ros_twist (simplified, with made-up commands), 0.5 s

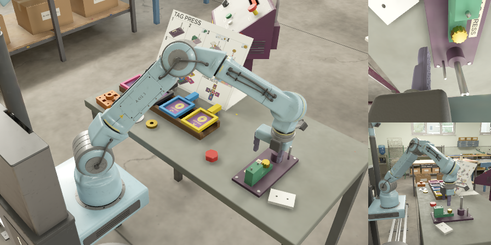R 441 -424 114, -1 0 -100, -8 100 0, 71. Base. Camera -394 -836 952, 56 55 -62, 70 -72 0

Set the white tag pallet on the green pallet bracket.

twist: {linear: {x: -0.087, y: -0.091, z: -0.028}, angular: {x: 0.01, y: 0.00, z: -1.21}}
gripper: {position: 0.071}
cmd_vel: {linear: {x: 0.000, y: 0.000}, angular: {z: 0.000}}
